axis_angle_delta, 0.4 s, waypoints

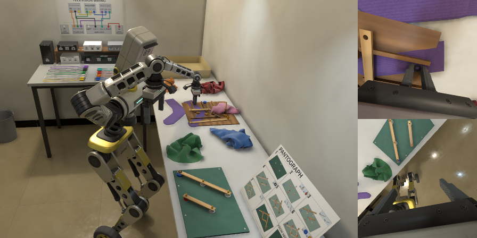R 330 -268 422, 0 0 -100, 0 -100 0, 110. L 202 651 18, 0 0 -100, -53 85 0, 19. Base. Camera 783 -1176 999, -31 80 -51, 92 38 5

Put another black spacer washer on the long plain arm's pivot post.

left position: 0.0 0.0 0.0; gripper: 1.4
base: 0.0 0.0 0.0
